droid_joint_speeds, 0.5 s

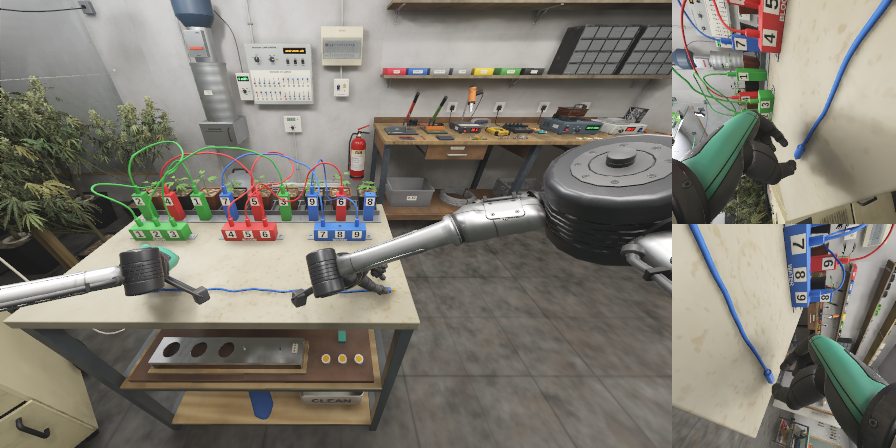R joints 109 13 -122 102 -125 98 -103, 497 -110 32, 0 -71 -71, 100 0 0, 12, tips 15 28 124, 15 66 126, 6 43 74, -10 40 66, -22 39 59. L joints 109 73 -124 116 25 -76 48, 500 438 32, -1 71 -71, -100 -2 0, 13, tips 15 -27 125, 15 -66 126, 7 -44 74, -10 -40 66, -21 -39 60. Torso joints 242. Base. Head 0 28. Camera 149 0 450, 81 0 -58, 0 -100 0

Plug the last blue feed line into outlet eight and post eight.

[-0.07, -0.04, -0.04, -0.06, -0.04, -0.04, 0.04, 0.88, 0.000, 0.000, 0.000, 0.000, 0.000, 0.000, 0.000, 0.000, 0.000, 0.000, 0.000, 0.000, 0.000, 0.000, 0.000, -0.09, -0.05, -0.02, -0.06, -0.06, 0.04, 0.09, 0.87, 0.000, 0.000, 0.000, 0.000, 0.000, 0.000, 0.000, 0.000, 0.000, 0.000, 0.000, 0.000, 0.000, 0.000, 0.000, 0.000, 0.000, 0.000, 0.000, 0.00, 0.00]
